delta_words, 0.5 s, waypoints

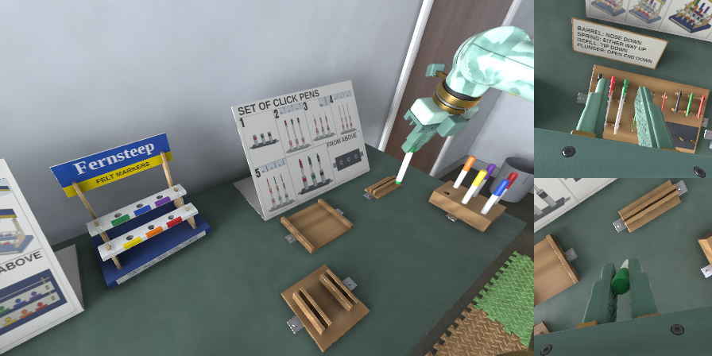R 326 273 489, -8 94 34, 96 -1 27, 13. L -529 240 -90, -23 91 35, 83 0 55, 26. Base. Head -33 37. Camera 482, 0 60 80, 100 0 0

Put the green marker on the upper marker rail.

R left 195 up 8 near 41 tipnear 1 ccw 8 close 13 L right 0 B500500500 E501500
